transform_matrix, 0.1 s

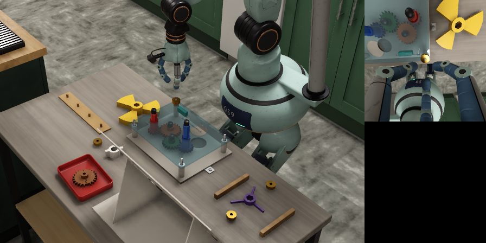R 259 -61 143, 0 0 -100, -55 -84 0, 35, tips 0 -25 146, 22 12 146, -21 15 146. Base. Camera 1171 1030 1115, -51 -59 -63, -77 64 2
matrix: 0.836 -0.548 -0.004 0.259 -0.548 -0.836 0.001 -0.061 -0.004 0.002 -1.000 0.143; gripper: 0.035; thumb: 0.000 -0.025 0.146; index: 0.022 0.012 0.146; middle: -0.021 0.015 0.146
base: 0.000 0.000 0.000

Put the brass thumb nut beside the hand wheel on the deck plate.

matrix: 0.989 -0.146 -0.011 0.277 -0.146 -0.989 0.006 -0.064 -0.011 -0.005 -1.000 0.153; gripper: 0.038; thumb: 0.000 -0.027 0.146; index: 0.024 0.013 0.147; middle: -0.023 0.014 0.146
